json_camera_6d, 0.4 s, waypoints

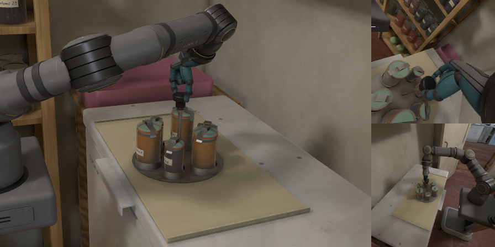R -11 -70 1137, -4 92 39, -57 -34 75, 21, tips 13 16 104, 13 61 105, 6 38 53. Base. Camera 562, 5 -92 -39
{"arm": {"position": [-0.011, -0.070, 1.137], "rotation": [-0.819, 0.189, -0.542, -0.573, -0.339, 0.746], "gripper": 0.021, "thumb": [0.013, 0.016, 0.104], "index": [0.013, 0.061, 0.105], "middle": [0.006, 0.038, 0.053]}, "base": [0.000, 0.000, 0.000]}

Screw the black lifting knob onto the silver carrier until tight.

{"arm": {"position": [-0.012, -0.066, 1.139], "rotation": [-0.834, 0.181, -0.521, -0.550, -0.345, 0.760], "gripper": 0.006, "thumb": [0.013, 0.031, 0.101], "index": [0.015, 0.047, 0.101], "middle": [0.006, 0.038, 0.053]}, "base": [0.000, 0.000, 0.000]}
